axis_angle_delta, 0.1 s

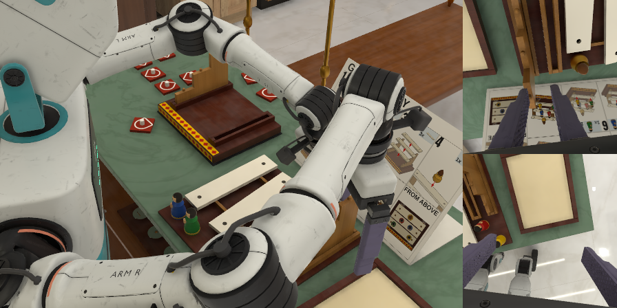R 507 -177 331, 0 0 -100, 0 -100 0, 128. L 607 61 176, 31 14 -94, -40 92 1, 33. Base. Camera 205 -691 981, 17 74 -65, 97 -23 0

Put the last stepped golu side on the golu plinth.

right position: 0.0 0.0 0.0
left position: 0.5 -1.6 0.0; rotation: -0.64 -0.76 -0.12 0.6
